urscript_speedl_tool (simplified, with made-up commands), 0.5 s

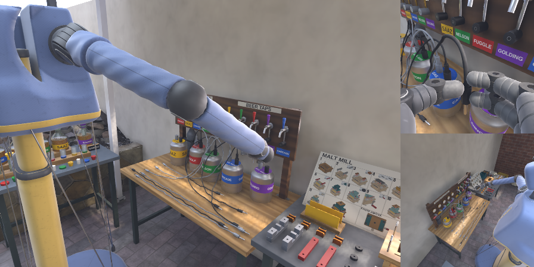R 300 515 1267, 3 36 93, 100 2 -4, 5, tips 0 -16 159, 15 8 161, -15 14 161. Base. Camera 845, 1 31 95, 100 -2 0

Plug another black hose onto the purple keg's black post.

speedl(in_tool([0.006, 0.178, 0.117, -0.20, 0.23, 0.06]), a=5)
rq_move(255)
set_thumb([0.000, 0.000, 0.000])
set_index([0.000, 0.000, 0.000])
set_middle([0.000, 0.000, 0.000])
set_base([0.000, 0.000, -0.002])
